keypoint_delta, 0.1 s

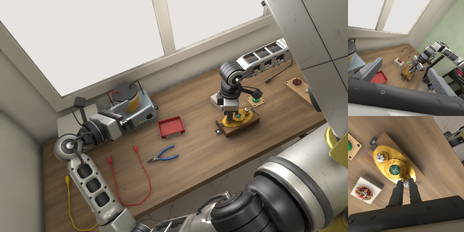R 106 661 519, 0 100 0, -11 0 -99, 15. L -183 449 417, 66 21 72, 74 -34 -58, 110. Base. Camera 737, -12 77 63, 99 16 0

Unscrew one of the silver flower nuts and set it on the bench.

R504482498503500485498500516 L500500500 B500500500
